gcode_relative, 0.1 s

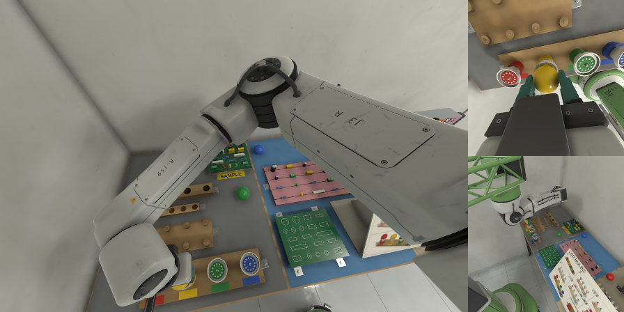R 610 244 114, 0 0 -100, -41 -91 0, 50. Base. Camera 506 152 616, 53 -35 -77, -55 -83 0

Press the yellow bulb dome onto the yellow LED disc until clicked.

G91 G1 X0.1 Y0.2 Z-2.3 A0.0 B0.0 C0.0 S40.2
